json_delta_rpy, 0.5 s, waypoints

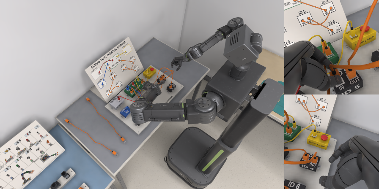R 452 -140 945, -2 41 -91, 99 -13 -8, 18, tips 12 18 105, 13 61 105, 5 36 62, -8 34 56, -18 33 50. L 509 54 864, 2 -41 -91, -100 3 -3, 2, tips 13 -29 104, 13 -49 105, 5 -38 52, -9 -36 47, -18 -35 43. Base. Camera -21 725 2067, 37 -40 -84, -75 -66 -2

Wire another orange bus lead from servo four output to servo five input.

{"right": {"position": {"x": 0.1, "y": -0.2, "z": -0.2}, "thumb": {"thumb_x": -0.5, "thumb_y": -0.1, "thumb_z": 0.0}, "index": {"index_x": 0.1, "index_y": 0.2, "index_z": -0.2}, "middle": {"middle_x": 0.0, "middle_y": 0.1, "middle_z": 0.2}, "ring": {"ring_x": -0.1, "ring_y": 0.6, "ring_z": -0.8}, "little": {"little_x": 0.5, "little_y": 0.1, "little_z": -0.6}}, "left": {"position": {"x": 0.0, "y": 0.1, "z": -5.1}, "rotation": {"roll": 0.1, "pitch": 0.0, "yaw": -1.0}, "grip": 0.00, "thumb": {"thumb_x": 0.8, "thumb_y": -13.0, "thumb_z": -4.1}, "index": {"index_x": 2.1, "index_y": 12.9, "index_z": -4.9}, "middle": {"middle_x": 0.0, "middle_y": 0.0, "middle_z": -0.1}, "ring": {"ring_x": -0.3, "ring_y": 0.6, "ring_z": -0.4}, "little": {"little_x": 0.3, "little_y": 0.0, "little_z": 0.1}}, "base": {"forward": 0.0, "left": -0.2, "turn_left": 0.0}}
